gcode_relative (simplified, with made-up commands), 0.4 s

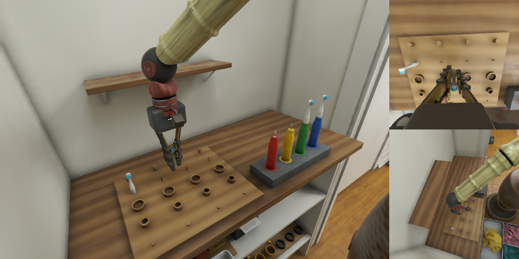R 625 282 85, 0 0 -100, -18 -98 0, 12. Base. Camera 220 510 432, 70 -54 -47, -64 -76 -7

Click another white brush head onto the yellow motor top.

G91 G1 X-50.2 Y-74.1 Z36.6 A0.2 B0.0 C0.0 S0.4
